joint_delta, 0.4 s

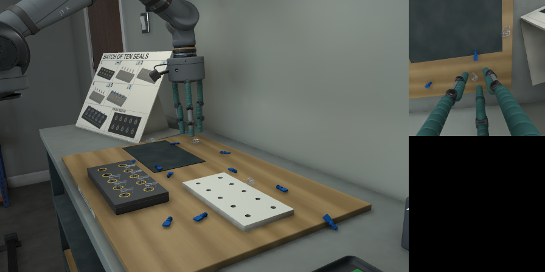R joints 19 -35 50 71 -21 68 -36, 656 70 52, 2 -2 -100, -57 82 -3, 41. Torso joints 763. Base. Camera 223 -794 278, 47 85 -25, 87 -49 -4

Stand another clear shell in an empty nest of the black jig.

R503461482551461447587503
